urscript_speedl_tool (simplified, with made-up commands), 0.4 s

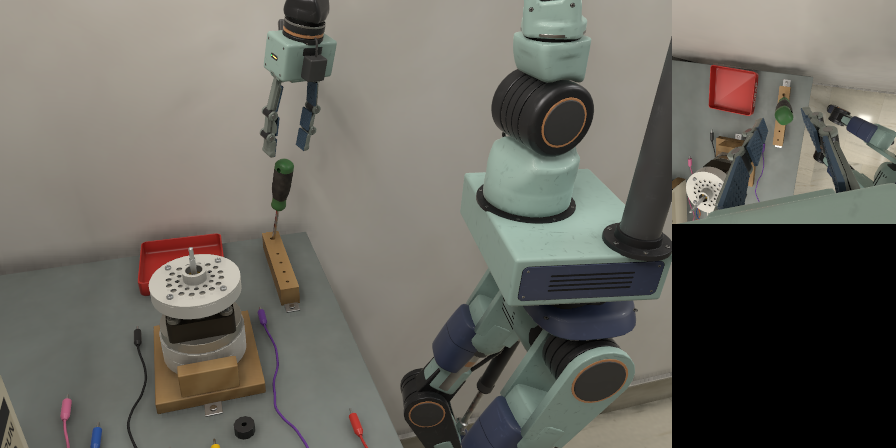R -84 399 963, -18 98 9, 79 9 61, 56. Base. Camera 642, 0 51 86, 100 0 0

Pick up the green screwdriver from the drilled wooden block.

speedl(in_tool([-0.003, -0.002, 0.185, -0.02, 0.03, -0.29]), a=5)
rq_move(151)
set_base([0.000, 0.000, 0.000])
